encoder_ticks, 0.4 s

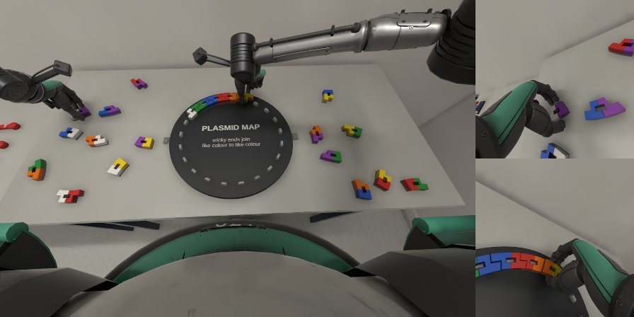R joints 99 24 -110 98 52 -75 102, 537 -43 36, 0 0 -100, 96 -29 0, 24, tips 15 27 124, 24 66 126, 6 66 125, -10 42 56, -22 42 51. L joints 111 82 -126 98 54 -47 64, 507 489 20, -1 0 -100, -88 -48 0, 42, tips 15 -19 125, 24 -75 125, 7 -75 125, -10 -40 66, -21 -39 60. Torso joints 271. Base. Head -2 58. Camera 108 -3 443, 44 -2 -90, -4 -100 0
3173,2326,797,3167,2639,1193,3209,24,15,27,124,24,66,126,6,66,125,-10,42,56,-22,42,51,3313,2977,614,3164,2664,1511,2775,42,15,-19,125,24,-75,125,7,-75,125,-10,-40,66,-21,-39,60,271,0,0,2048,2020,2711

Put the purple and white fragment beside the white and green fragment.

3173,2318,779,3158,2636,1207,3220,9,17,50,117,22,53,122,6,54,120,-11,43,56,-21,42,51,3309,2974,612,3161,2661,1516,2780,42,15,-18,125,24,-75,125,7,-74,125,-10,-40,65,-21,-39,60,270,0,0,2048,2020,2711
